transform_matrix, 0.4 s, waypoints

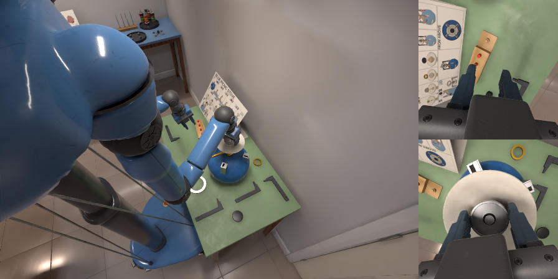R 468 -136 297, 27 4 -96, 16 -99 0, 58. L 413 113 250, 28 -9 -96, -91 28 -29, 38. Base. Camera 34 -486 1046, 39 45 -80, 72 -69 -4
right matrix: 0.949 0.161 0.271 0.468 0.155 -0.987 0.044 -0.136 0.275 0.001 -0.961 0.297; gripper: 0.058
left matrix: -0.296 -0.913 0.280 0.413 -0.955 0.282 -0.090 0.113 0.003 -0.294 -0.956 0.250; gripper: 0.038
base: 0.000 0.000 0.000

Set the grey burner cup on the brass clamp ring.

right matrix: 0.949 0.161 0.272 0.467 0.155 -0.987 0.043 -0.136 0.275 0.001 -0.961 0.299; gripper: 0.071
